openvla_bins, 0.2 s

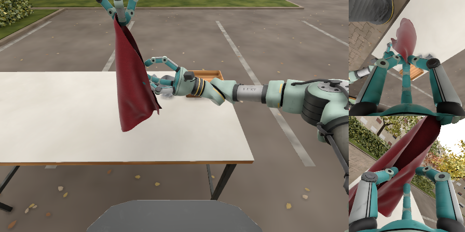R -85 -133 514, -96 -22 -15, 10 -83 55, 44, tips 0 -30 147, 26 15 146, -26 15 147. L -126 -235 395, -1 70 71, -96 -20 19, 0, tips 0 10 145, 7 -5 144, -4 -4 144. Base. Head 0 45. Camera 1397, 0 -70 -71

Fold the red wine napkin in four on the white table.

130 130 130 130 130 130 79 128 128 128 128 128 128 128 128 128 128 128 128 128 128 128 0 128 128 128 128 128 128 128 128 128 128 128 128 128 128
